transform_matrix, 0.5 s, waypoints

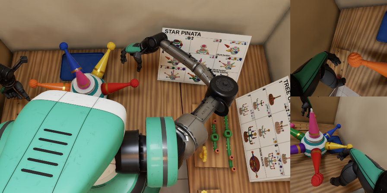R 475 -106 240, -28 12 -95, 63 77 -9, 70, tips 15 5 125, 24 89 126, 6 89 125, -10 40 66, -21 39 60. L 353 391 177, -39 -33 -86, -45 -75 49, 49, tips 15 -14 125, 23 -78 125, 6 -79 125, -10 -40 66, -21 -39 59. Base. Camera -131 -160 1312, 38 0 -92, -2 -100 0
right matrix: -0.722 0.633 -0.280 0.475 0.627 0.770 0.122 -0.106 0.293 -0.087 -0.952 0.240; gripper: 0.070; thumb: 0.015 0.005 0.125; index: 0.024 0.089 0.126; middle: 0.006 0.089 0.125; ring: -0.010 0.040 0.066; little: -0.021 0.039 0.060
left matrix: 0.804 -0.447 -0.391 0.353 -0.577 -0.747 -0.331 0.391 -0.144 0.492 -0.859 0.177; gripper: 0.049; thumb: 0.015 -0.014 0.125; index: 0.023 -0.078 0.125; middle: 0.006 -0.079 0.125; ring: -0.010 -0.040 0.066; little: -0.021 -0.039 0.059
base: 0.000 0.000 0.000

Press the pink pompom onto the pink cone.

right matrix: -0.616 0.786 -0.059 0.476 0.786 0.618 0.035 -0.226 0.064 -0.025 -0.998 0.234; index: 0.023 0.089 0.126
left matrix: 0.818 -0.386 -0.426 0.278 -0.436 -0.900 -0.023 0.406 -0.375 0.204 -0.904 0.141; thumb: 0.015 -0.015 0.124; index: 0.023 -0.079 0.125; ring: -0.010 -0.041 0.066; little: -0.021 -0.040 0.059
